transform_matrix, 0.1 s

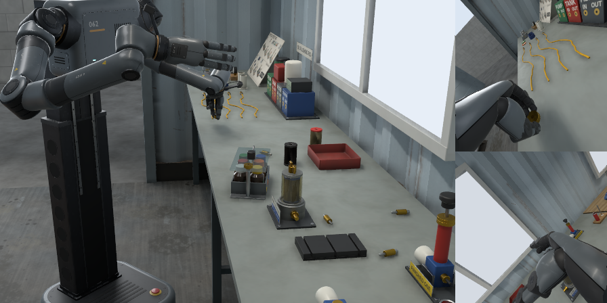R 613 -66 473, -8 97 -22, 100 7 -7, 96, tips 17 -13 122, 29 106 123, 6 107 125, -18 107 121. L 45 623 55, 0 1 -100, 84 -55 -1, 18, tips 16 -27 123, 25 -63 125, 6 -60 124, -13 -41 60. Base. Camera 1547 -1156 692, -59 73 -33, 78 63 0
right matrix: 0.051 0.995 -0.083 0.613 0.223 0.069 0.972 -0.066 0.974 -0.068 -0.218 0.473; gripper: 0.096; thumb: 0.017 -0.013 0.122; index: 0.029 0.106 0.123; middle: 0.006 0.107 0.125; ring: -0.018 0.107 0.121
left matrix: 0.549 0.836 -0.003 0.045 0.836 -0.549 0.005 0.623 0.003 -0.005 -1.000 0.055; gripper: 0.018; thumb: 0.016 -0.027 0.123; index: 0.025 -0.063 0.125; middle: 0.006 -0.060 0.124; ring: -0.013 -0.041 0.060
base: 0.000 0.000 0.000

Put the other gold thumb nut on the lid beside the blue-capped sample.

right matrix: 0.051 0.995 -0.083 0.614 0.223 0.070 0.972 -0.066 0.974 -0.068 -0.218 0.473
left matrix: 0.660 0.751 -0.002 0.102 0.751 -0.660 0.006 0.603 0.003 -0.006 -1.000 0.064; gripper: 0.003; thumb: 0.018 -0.047 0.118; index: 0.024 -0.051 0.121; middle: 0.006 -0.052 0.120; ring: -0.013 -0.041 0.058
